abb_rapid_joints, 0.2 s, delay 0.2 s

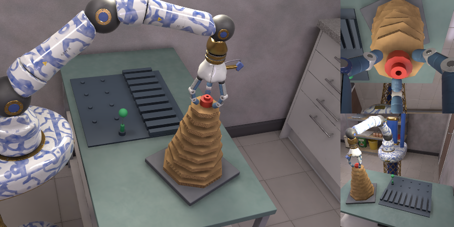R joints -5 45 -28 59 20 80 104, 633 -88 323, 1 0 -100, -55 -83 -1, 50, tips 0 -33 146, 29 17 147, -29 16 147. Torso joints 581. Base. Camera 43 -947 1091, 37 68 -63, 91 -39 11
MoveAbsJ [-5.2,45.0,-28.3,59.2,20.2,79.8,104.3], vmax, fine, tool0;
g_MoveTo 50.2;
Set_thumb [0.0,-32.7,146.4];
Set_index [29.2,16.6,146.6];
Set_middle [-29.0,15.7,146.7];
Set_torso [580.5];
Set_base [0.0,0.0,0.0];

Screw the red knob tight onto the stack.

MoveAbsJ [-0.4,43.1,-18.2,59.8,12.8,78.5,57.4], vmax, fine, tool0;
g_MoveTo 49.9;
Set_thumb [0.0,-32.8,146.4];
Set_index [28.8,15.9,146.6];
Set_middle [-28.4,16.1,146.7];
Set_base [0.0,-0.1,0.0];
